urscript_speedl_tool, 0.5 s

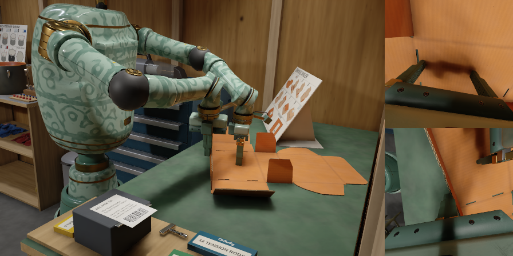R 59 384 1006, 2 99 10, 98 0 -17, 0. L 178 435 1111, -1 100 0, -17 0 -99, 109. Base. Camera 450, 1 29 96, 100 -3 0

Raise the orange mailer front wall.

speedl(in_tool([-0.007, 0.020, 0.013, 0.00, -0.04, 0.00]), a=5) # right
rq_move(255) # right
speedl(in_tool([0.000, 0.000, 0.000, 0.00, 0.00, 0.00]), a=5) # left
rq_move(1) # left
set_base([0.000, 0.000, 0.000])
